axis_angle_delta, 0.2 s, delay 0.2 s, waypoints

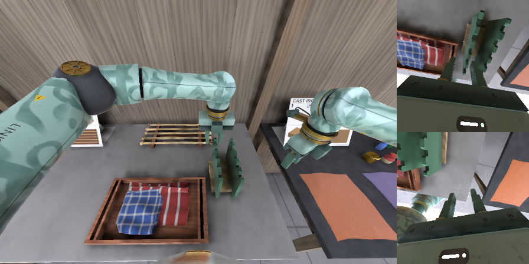R 358 -300 298, 0 1 -100, 43 -90 -1, 36. L 457 -60 293, 0 1 -100, 0 -100 -1, 36. Base. Head 0 44. Camera 117 -3 665, 72 0 -69, 0 -100 0

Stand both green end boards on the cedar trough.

right position: 0.0 0.2 0.0; rotation: -0.94 -0.06 0.33 0.4
left position: 0.0 0.3 0.0; rotation: -0.32 -0.23 -0.92 0.4
base: 0.4 -2.5 0.0
head: -0.6 0.1
